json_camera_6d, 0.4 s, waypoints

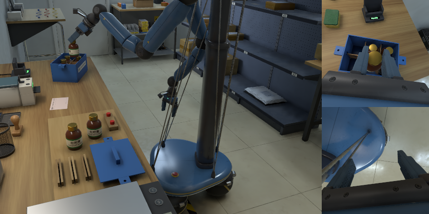R 53 34 2019, -12 90 42, -65 -39 65, 94. L -486 -374 1605, -75 57 33, 5 -45 89, 31. Base. Camera 1465, 2 -89 -45
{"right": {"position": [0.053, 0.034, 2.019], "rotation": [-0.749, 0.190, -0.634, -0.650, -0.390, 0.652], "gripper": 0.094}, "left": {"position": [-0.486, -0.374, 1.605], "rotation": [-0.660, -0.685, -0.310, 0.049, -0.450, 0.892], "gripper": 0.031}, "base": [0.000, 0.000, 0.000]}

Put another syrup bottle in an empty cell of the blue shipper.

{"right": {"position": [0.052, 0.035, 2.020], "rotation": [-0.757, 0.185, -0.627, -0.641, -0.397, 0.657], "gripper": 0.094}, "left": {"position": [-0.488, -0.329, 1.627], "rotation": [-0.663, -0.678, -0.318, 0.030, -0.448, 0.893], "gripper": 0.018}, "base": [0.000, 0.001, 0.000]}
